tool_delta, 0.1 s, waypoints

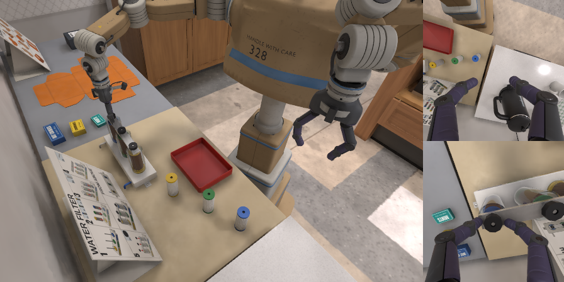R -378 715 812, 0 100 0, 36 0 -93, 37, tips 0 -27 146, 0 26 146. L 248 425 394, 0 100 0, 83 0 -56, 54, tips 0 35 146, 0 -35 147. Base. Camera 888, 3 72 69, 100 -4 0

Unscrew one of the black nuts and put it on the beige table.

R500500500500500579499t500500500i500500500 L501499500500499500501t500500500i500499500 B500500501
